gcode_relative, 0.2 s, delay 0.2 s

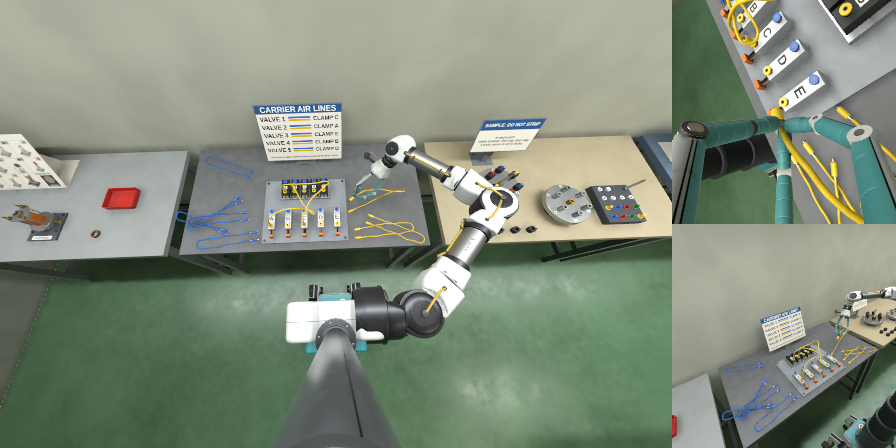R 525 -120 223, -25 55 -80, 33 -73 -60, 3, tips 0 -11 199, 5 3 200, -5 4 199. Base. Head -2 69. Camera 33 -12 1146, 36 -1 -93, -4 -100 -1

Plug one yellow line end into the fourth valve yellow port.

G91 G1 X18.7 Y30.1 Z12.9 A-6.8 B-3.0 C2.8 S5.6
M100 (index) 1.0 1.0 0.0
M100 (middle) -1.0 1.0 0.0
